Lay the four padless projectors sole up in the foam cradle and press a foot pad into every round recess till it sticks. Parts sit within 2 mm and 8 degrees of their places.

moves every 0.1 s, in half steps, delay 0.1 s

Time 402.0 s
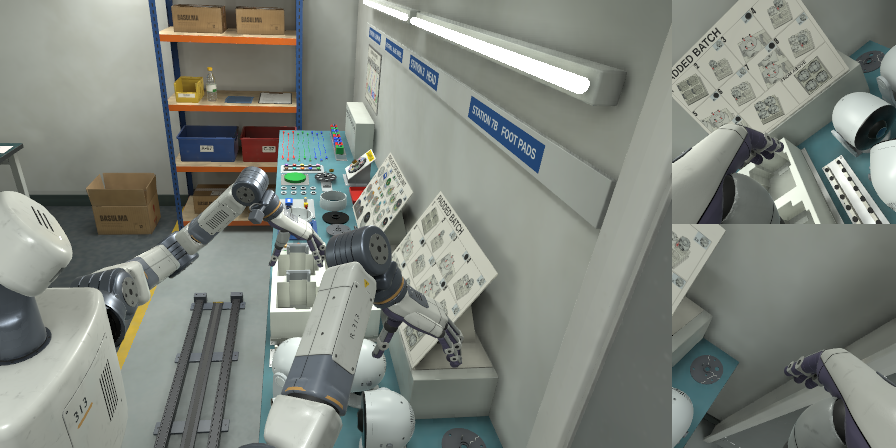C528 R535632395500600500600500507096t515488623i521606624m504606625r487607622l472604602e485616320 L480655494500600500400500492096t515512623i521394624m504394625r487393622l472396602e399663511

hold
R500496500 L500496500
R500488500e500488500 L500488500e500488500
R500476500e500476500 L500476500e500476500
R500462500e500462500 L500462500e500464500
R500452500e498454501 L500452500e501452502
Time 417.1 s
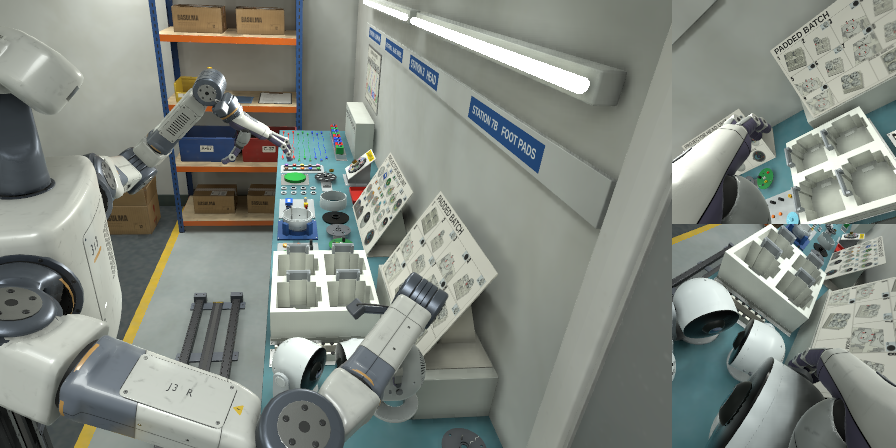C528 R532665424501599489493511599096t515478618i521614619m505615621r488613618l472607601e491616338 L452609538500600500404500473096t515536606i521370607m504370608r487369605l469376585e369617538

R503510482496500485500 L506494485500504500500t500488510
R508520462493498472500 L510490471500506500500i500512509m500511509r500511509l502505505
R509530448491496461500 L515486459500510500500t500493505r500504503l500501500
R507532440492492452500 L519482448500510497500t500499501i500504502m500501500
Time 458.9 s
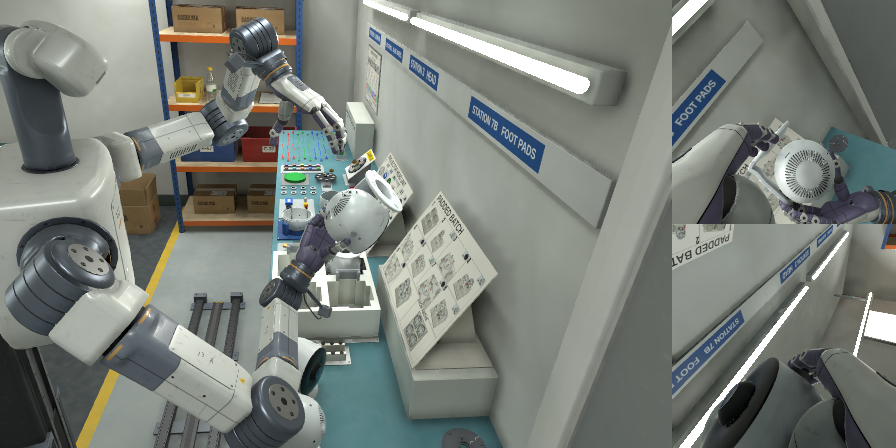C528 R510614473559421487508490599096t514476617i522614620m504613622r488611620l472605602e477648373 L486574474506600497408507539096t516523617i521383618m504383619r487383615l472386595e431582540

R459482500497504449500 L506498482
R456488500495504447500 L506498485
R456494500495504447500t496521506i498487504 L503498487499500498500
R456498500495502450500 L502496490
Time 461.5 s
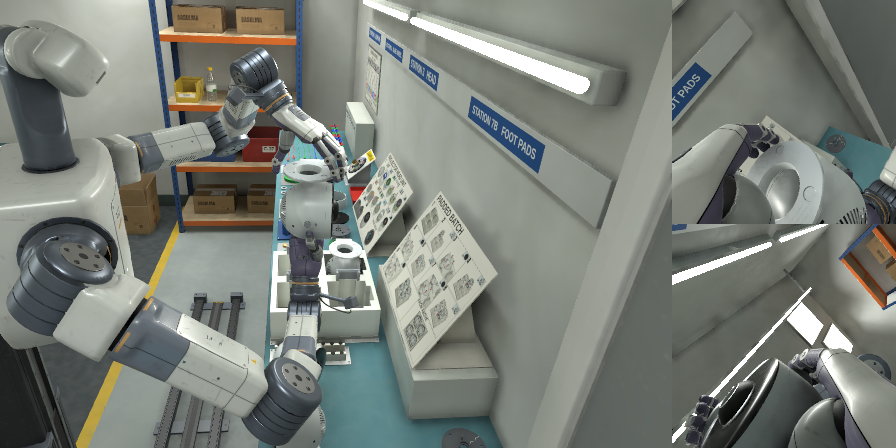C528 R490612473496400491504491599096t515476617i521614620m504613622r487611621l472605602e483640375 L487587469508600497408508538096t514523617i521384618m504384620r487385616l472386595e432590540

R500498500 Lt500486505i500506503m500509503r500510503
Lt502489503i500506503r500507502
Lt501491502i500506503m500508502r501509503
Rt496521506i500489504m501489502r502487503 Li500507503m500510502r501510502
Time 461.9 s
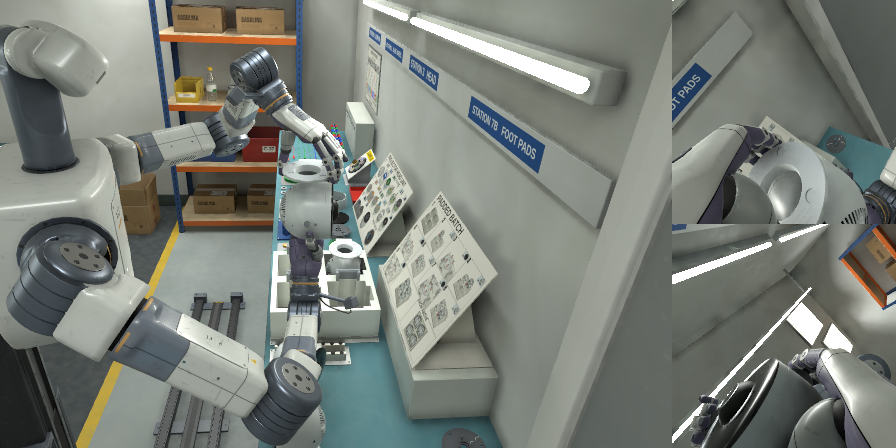C528 R490612473495400491504491599096t515476617i520614620m503613622r487611621l472605602e483640375 L487587469508600497408508538096t508511622i521391622m504394624r487398620l472386595e432590540

Lt502490502i500509503m500511502
L497500500500498500500t505484503m500511502
Lt507479503m500512501
R502498499500502500500t495521506r502486504 Lt505480503i499507502m500513501
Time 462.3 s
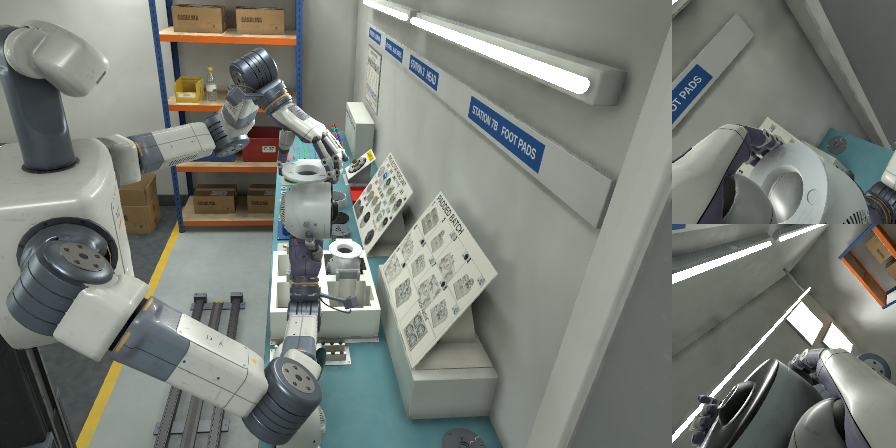C528 R490612473495401491504491599096t515476617i520614620m503613622r487611620l472605602e483640375 L487587469509600497408509537096t510511622i522393623m504396626r488400621l472386595e431590541

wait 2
Rt495517506i500492503m501492502r502491502
Rt497505502i500497501m500497501r501497501
Rt500499499i500501499m500501499r500501499l500501499
R500498500t500498498i500504498m500504498r500504498l500503498
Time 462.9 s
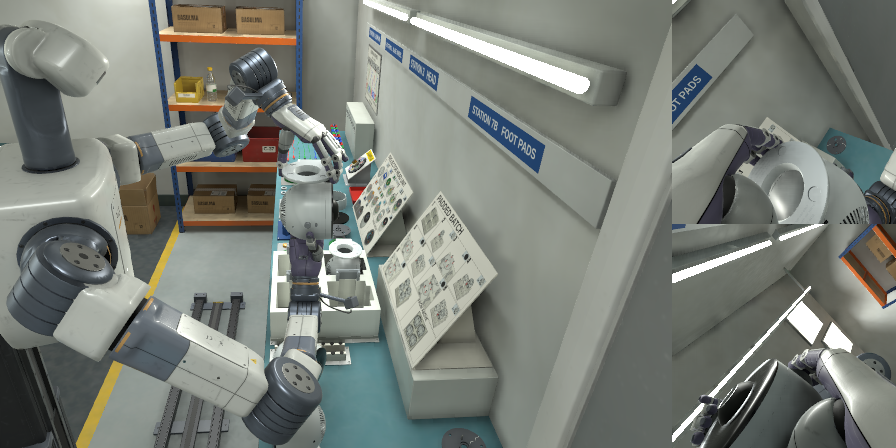C528 R490612473495401491504490599096t516475617i520613620m503612622r487610621l472605602e483640375 L487587469509600497408509538096t512509623i522391623m504395625r488399621l472386595e431590541

Rt504495496i500505496m501505496r500504497l500505496 Lt500483502m500515501
Rt500490491i500512491m501515488r501517487l498516486 Lt497483501i500510503
Rt495489487i501511491m501512490r501519485 L502500499t495483501m501513501
Rt494493489i501510492m500510492r501514488
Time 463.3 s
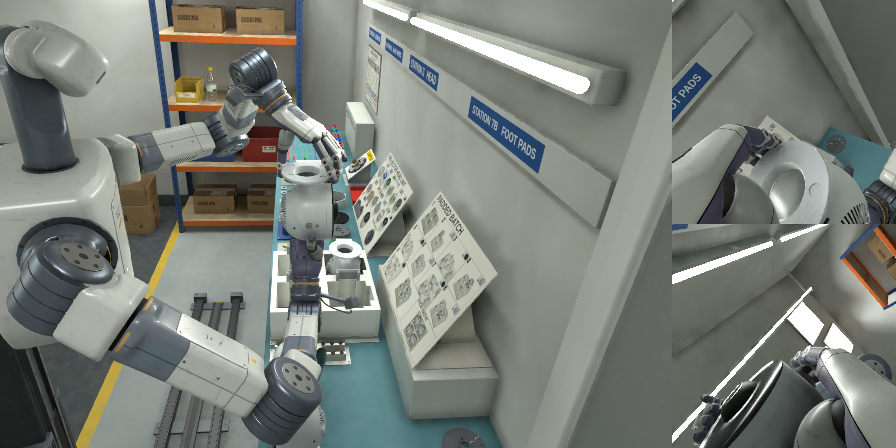C528 R491612473495401491505490599096t520468612i520620615m503619617r487617616l472612597e483640375 L487587469508600497408509537096t515509623i521391622m503395625r487399621l472386595e431590541

Rt495497492i501505495m500505496l499506493
Rt497499496
Ri500501499
Rt501498497l500501499
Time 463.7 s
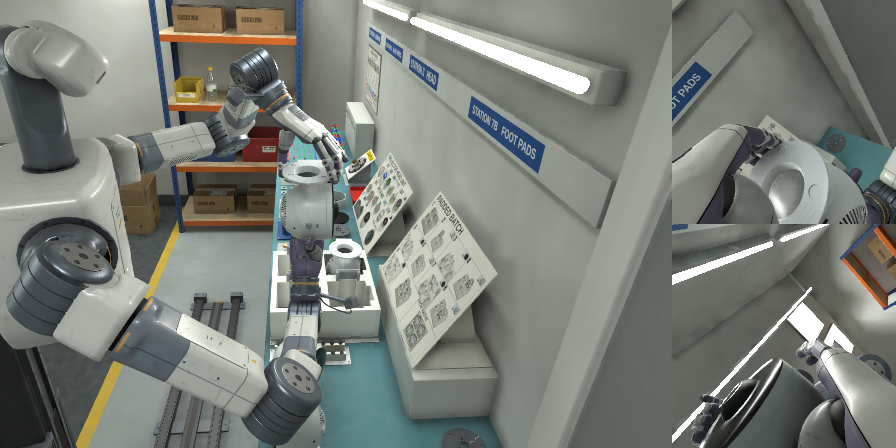C528 R491612473495401491505491599096t512463605i521629607m504630609r488631604l470623585e483640375 L487587469508600498407508537096t513508623i522391622m503394625r487398621l472386595e432590540

Rt502498497
Rt503498497
R500502500t503499498 L499496498
R500516500t503499498 L499484498
R500534500t503499498 L500466500
R500546500t503499499 L501442502
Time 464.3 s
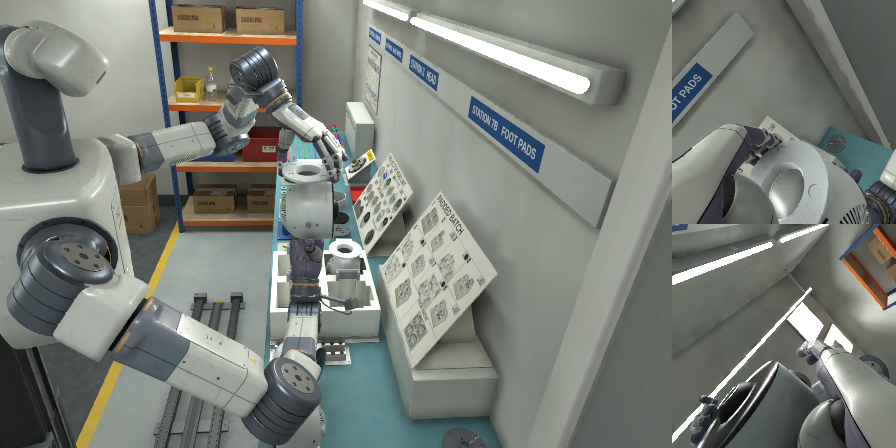C528 R490613473495401491505491599096t514464605i521630607m504631608r488631604l469625583e483641375 L487586469508600497407508537096t513508623i522390622m504394625r487398621l472386595e432589540

R499544498t502499500 L502428509
R499526498 L514432533
Rt500500501 L528448565500498500500
R498502501 L542472592
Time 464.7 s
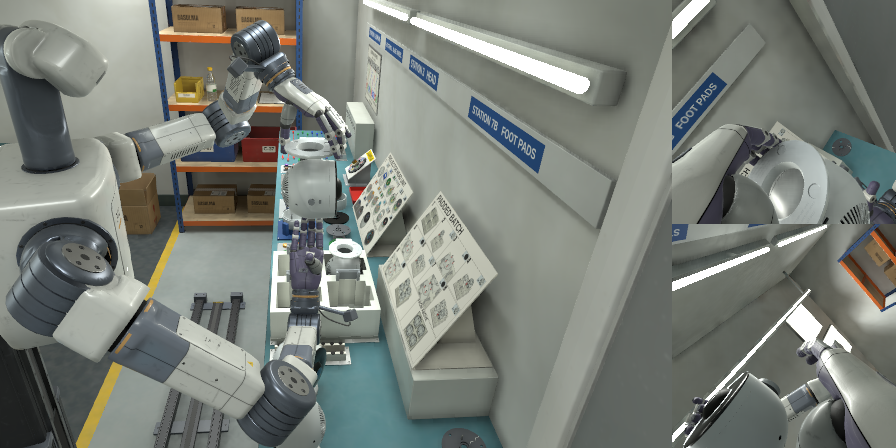C528 R490620473495401491505491599096t516463605i521630607m504631608r488631604l469625583e481643377 L489574473508600497407508537096t513508623i522390622m504394625r487398621l472386595e433582538

L549488610501496502500e472498526
Re504494502 L553500615
L551504613501496502500
L548518606
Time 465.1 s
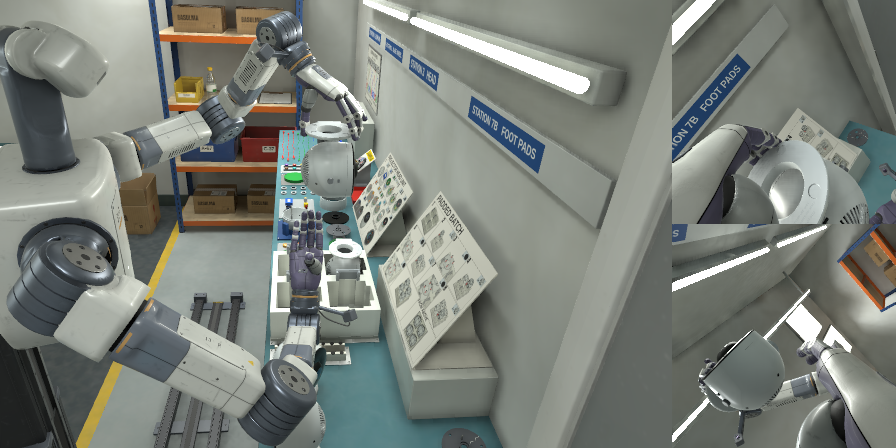C528 R490620473495400491505491599096t516464606i521630607m504631608r488631604l469625583e481643377 L498572493507600498407507535096t513508623i522390622m504394625r487398621l472386595e428582543

L546538600500496500500
L541564588
L535584575501498502500
L526602557
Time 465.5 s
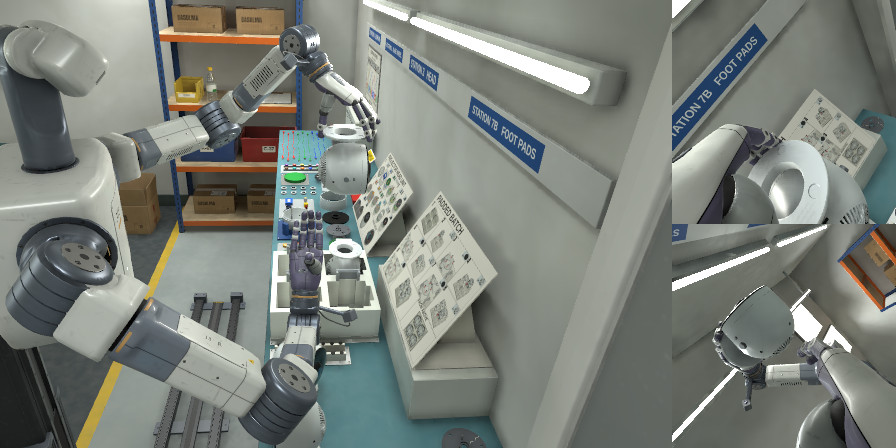C528 R490620473495401491505491599096t516464606i521630607m504631608r488631604l469625583e481643377 L507581512506600497406507534096t513508623i522390622m504394625r487398621l472386595e425586546

L519612542
L513614531502498499500
L513614528
L512616527
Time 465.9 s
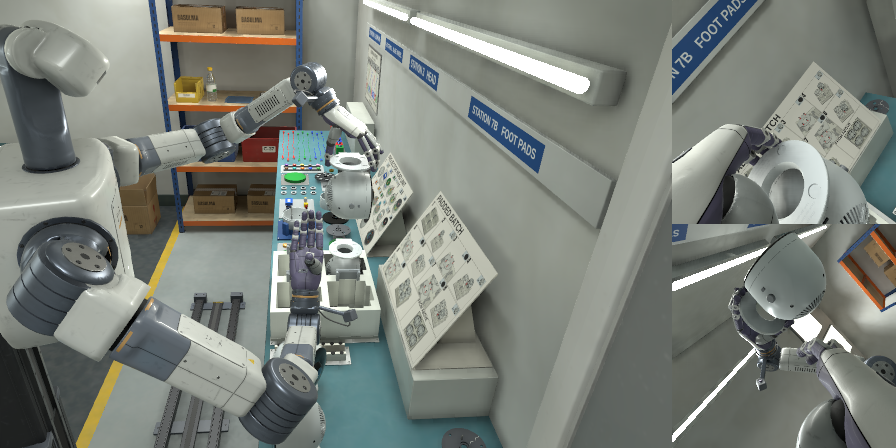C528 R490620473495401491505491599096t516464606i521630607m504631608r488631604l469625583e481643377 L511602520505600498406506533096t513508623i522390622m504394625r487398621l472386595e421598549

L513618528e471554509
L514618530e474548506
L514616530500498500500
L512614527
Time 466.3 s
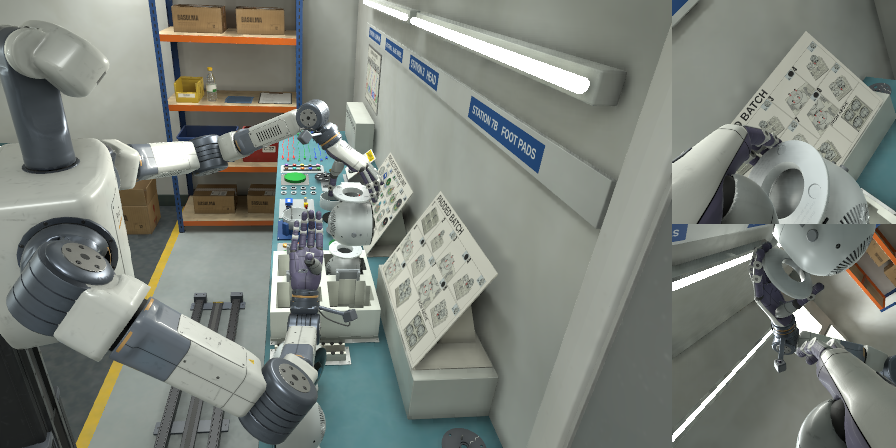C528 R490620473495401491505491599096t516464606i521630607m504631608r488631604l469625583e481643377 L513625526505600498406506533096t513508623i522390622m504394625r487398621l472386595e415609551

L509610524
L507604518
L505596512
L501586504
